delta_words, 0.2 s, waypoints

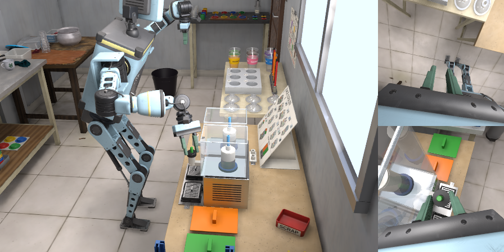R -18 875 1314, 18 86 -47, -93 0 -36, 39. L -43 691 2256, 0 100 0, -13 0 -99, 25. Base. Camera 1109, -2 50 87, 100 3 0

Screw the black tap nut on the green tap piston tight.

R left 1 near 1 tipaway 0 close 6 L left 1 tipaway 0 B500500500
